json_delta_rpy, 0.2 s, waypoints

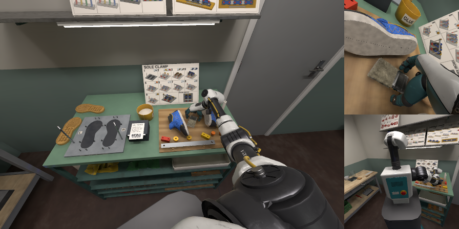R 512 -475 22, 0 1 -100, 79 62 1, 67, tips 15 6 124, 23 88 126, 6 88 125, -10 40 66, -22 39 59. Base. Head -30 45. Camera 65 -47 670, 61 -35 -71, -50 -87 0

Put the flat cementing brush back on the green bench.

{"arm": {"position": {"x": -0.2, "y": -0.1, "z": -0.3}, "rotation": {"roll": -0.1, "pitch": 0.1, "yaw": 0.0}, "grip": 0.70, "thumb": {"thumb_x": 0.1, "thumb_y": 0.2, "thumb_z": 0.0}, "index": {"index_x": 0.0, "index_y": -0.2, "index_z": 0.0}, "middle": {"middle_x": 0.4, "middle_y": 0.3, "middle_z": 0.3}, "ring": {"ring_x": 0.0, "ring_y": 0.0, "ring_z": -0.1}, "little": {"little_x": 0.2, "little_y": -0.1, "little_z": 0.0}}, "base": {"forward": -0.1, "left": -0.1, "turn_left": 0.0}, "head": {"pan": 0.1, "tilt": 0.0}}
